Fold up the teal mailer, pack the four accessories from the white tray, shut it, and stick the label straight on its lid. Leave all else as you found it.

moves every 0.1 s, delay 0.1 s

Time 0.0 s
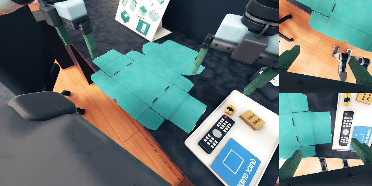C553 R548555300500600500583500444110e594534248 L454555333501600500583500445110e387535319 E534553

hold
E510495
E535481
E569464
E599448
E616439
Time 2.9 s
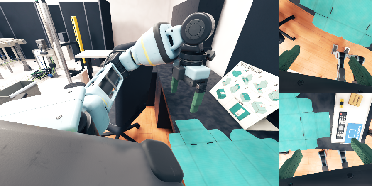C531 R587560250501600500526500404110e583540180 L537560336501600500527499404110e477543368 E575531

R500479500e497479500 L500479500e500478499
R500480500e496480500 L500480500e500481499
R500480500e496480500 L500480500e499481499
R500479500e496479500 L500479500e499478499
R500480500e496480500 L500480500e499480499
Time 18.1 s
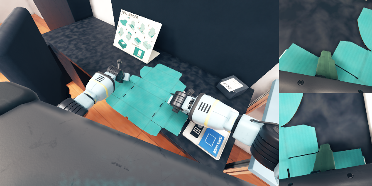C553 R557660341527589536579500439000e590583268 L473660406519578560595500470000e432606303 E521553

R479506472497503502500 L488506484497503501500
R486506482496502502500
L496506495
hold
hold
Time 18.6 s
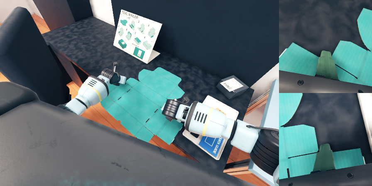C553 R550660331529590534575500434000e590586266 L469660401523577559594500465000e425608299 E521553

R497495496499498501500 L497495496495502503540
R496484496500497501500e508490502 L499484494491505506540
R488474495502496499500 L508473487488508507540
R474475488503494498500 L519474475485511508540
R464490479503493498500 L524486464484511510540
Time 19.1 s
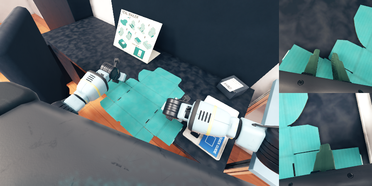C553 R547654329528589536578501438000e592582267 L470654397521585549591502458035e424605302 E521553

R458502476503494498500 L528496457484511510540
R456509474503494498500e475513504 L530502453484511509533
R456509474503494498500e473512505 L530502454485511509500
R456509475503494498500e470513503 L529506455487509507500
R455509474503493498500e468514501 L527511459490507505500
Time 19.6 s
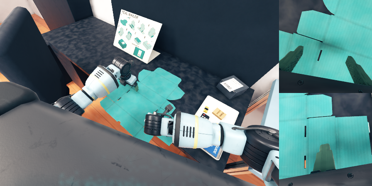C553 R525653316527586544585501448000e582587269 L485651375512598519580502440097e431604304 E521553

R455509474504493498500e466513499 L517518474495504503500
R456510474504494498500e464513498 L506523490
R456509475503494498500e462513496 L501519498
R456510475503494498500e462513494 L500513499
R459515477503494499500e461512491 L500510500
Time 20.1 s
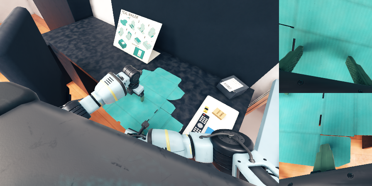C553 R501658302524581553591500459000e562594268 L493659363508599509576500435097e436607302 E521553

R465522482502495499500e466518483 L500511500
R482529500501497499500e480519481 L500513500
R500533518 L500516499
R510521527 L500517499
R511506525
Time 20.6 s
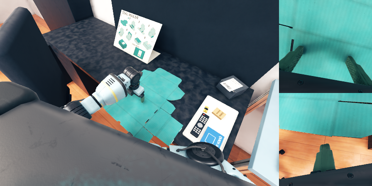C553 R487671300522579558594499465000e548602262 L493661365508599510576501435096e437607303 E521553

R507500517
hold
hold
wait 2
R501500503
R502500504
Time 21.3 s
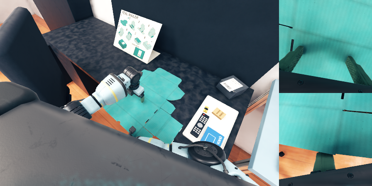C553 R490672306522579558594500465000e549602263 L493661364507599510576501435096e437607302 E521553

R502500505
hold
hold
hold
R500481502e506492508 L500518499
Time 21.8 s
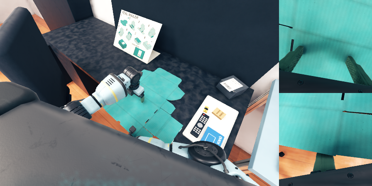C553 R490672306522579558594500465000e549602263 L493661364507599510576501435096e437607303 E521553

R500462502e510486514
R502459505e512485514 L500519500
R506463509e512485513
R511467516e514484513
R516472522e517485512 L500519499
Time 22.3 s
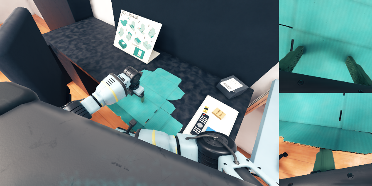C553 R491654308521579558594500465000e554596269 L493661365507599510576501435096e437607303 E521553

R520480526e519486509
R523487530e519487507
R525495532e518489505
R525504532e516493503
R524512531e512497501
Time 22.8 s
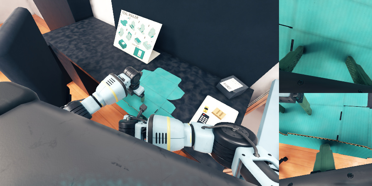C553 R502648321521579557594500465000e564589273 L493661365508599510577501436096e437607303 E521553

R522518527e508501499
R517520520e504503498
R513519515
R511518513
R510517512
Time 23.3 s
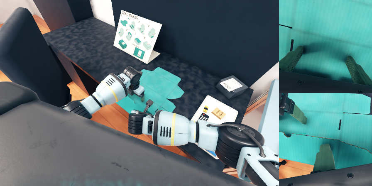C553 R509653329521579558594501466000e567589274 L493661366508599511577501436097e438607304 E521553

L499519497
hold
hold
hold
hold
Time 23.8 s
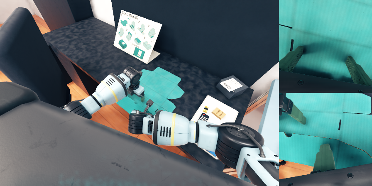C553 R509653329521579557594500466000e567589273 L493661366508599511577501436097e437607303 E521553

hold
hold
hold
hold
hold
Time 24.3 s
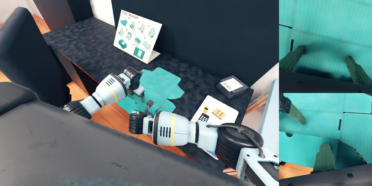C553 R509655329521579557594500465000e567589273 L493661365508599511577501436097e437607303 E521553

hold
hold
hold
hold
R501494500501500499500
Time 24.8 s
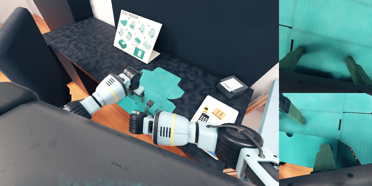C553 R509655329521579557594500466000e567589272 L493661365508599511577501436097e437607303 E521553

R495482491501499499500
R487481483
R481487478e491499502
R477495475e486502500
R477501472498501502500e487508496
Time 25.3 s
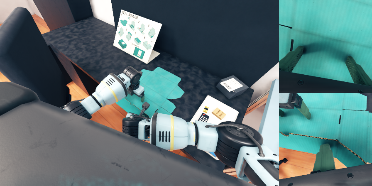C553 R503647320521578558594500466000e566588273 L493661365508599511577501436097e437607302 E521553

R480509464492506514500e501517488
R486515458485511525500e519525479
R502520463481514530500e538527471
R516521474482514529500e550522467
R529510488489508519500e549508474
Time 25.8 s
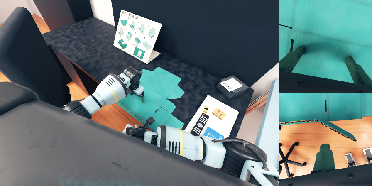C553 R498653301497593537583523449000e572598264 L493661365508599511577501436097e437607302 E521553

R536498500e541495485
R535492511499500502500
R530492517
R524493523498500503500
R520495527497500504500
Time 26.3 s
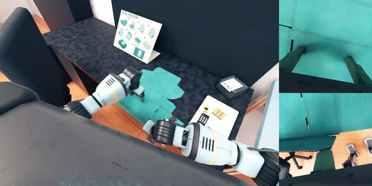C553 R515651303487594532577530443000e592597256 L493661365508599511577501436097e437607303 E521553

R515498531497500504500
R510501533497500504500e500490509
R500502534497500504500e492492513
R491501533497500504500e483495516
R482503528494500502500
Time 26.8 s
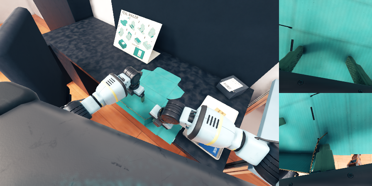C553 R519650320479594526574533442000e594592260 L493661365508599511577501436097e437607302 E521553

R477504524492500500500
R472505516493500498500
R469504508496501496500
R468505499497501496500
R471505493497500496500
